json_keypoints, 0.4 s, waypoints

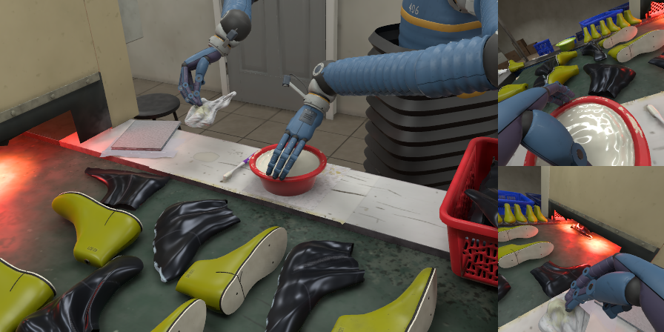R 783 105 935, 19 49 -85, 97 -24 8, 0, tips 15 35 144, 23 43 142, 6 47 143, -9 36 57. L 608 315 828, 36 -18 -91, -52 -85 -4, 116, tips 16 50 122, 23 -135 125, 6 -135 125, -10 -137 119. Camera 887 1419 1452, -15 -86 -49, -97 21 -7
{"right": {"points": [759.9, 46.1, 1037.0, 773.3, 107.8, 934.4, 792.6, 102.9, 935.9], "thumb": [14.7, 34.6, 143.5], "index": [23.3, 42.8, 141.8], "middle": [6.2, 46.9, 143.2], "ring": [-8.8, 36.2, 57.3]}, "left": {"points": [564.7, 335.9, 937.3, 572.7, 256.8, 824.5, 644.2, 372.6, 830.6], "thumb": [16.1, 49.9, 121.5], "index": [23.2, -134.6, 125.0], "middle": [5.9, -135.5, 124.5], "ring": [-10.0, -136.7, 119.2]}}

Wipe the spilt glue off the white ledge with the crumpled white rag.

{"right": {"points": [759.5, 46.4, 1037.5, 773.1, 108.7, 935.4, 792.4, 103.8, 936.9], "thumb": [16.1, 49.1, 141.8], "index": [21.4, 37.7, 139.2], "middle": [5.6, 38.0, 138.8], "ring": [-8.8, 35.6, 57.7]}, "left": {"points": [564.2, 335.6, 932.2, 572.4, 256.9, 819.2, 643.9, 372.7, 825.8], "thumb": [13.4, 49.0, 121.5], "index": [22.9, -134.6, 124.8], "middle": [5.9, -134.9, 124.7], "ring": [-11.0, -134.7, 121.4]}}
